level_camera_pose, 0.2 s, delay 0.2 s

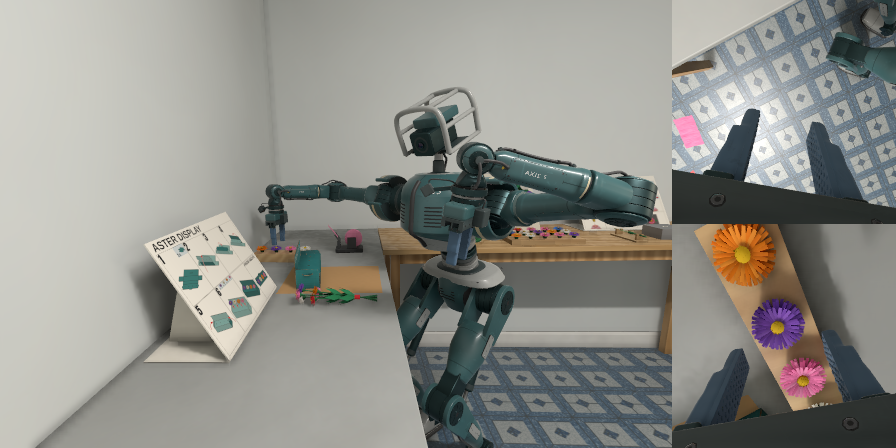R -260 328 1388, 1 100 -1, 33 1 95, 62. L 252 213 692, -10 99 11, 69 -1 72, 40. Base. Camera 416, -1 19 98, 100 4 0
R435582597501600499533501595062 L563553423490599511569499572040 B500500500

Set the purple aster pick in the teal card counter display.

R435583597500600500532500595062 L564553423490599511569499572040
